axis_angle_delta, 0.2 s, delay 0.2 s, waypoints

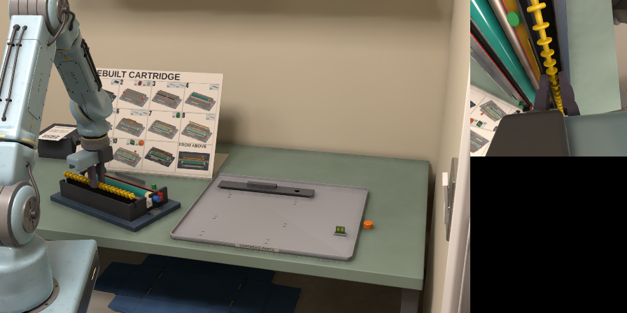R 158 447 865, 1 0 -100, -63 -77 -1, 15. Base. Camera 447 -1078 1529, 3 93 -37, 100 -4 -2

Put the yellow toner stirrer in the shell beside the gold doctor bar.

position: 0.0 0.0 -0.4; rotation: 0.16 0.51 0.84 0.5; gripper: 0.9
base: 0.0 0.0 0.0
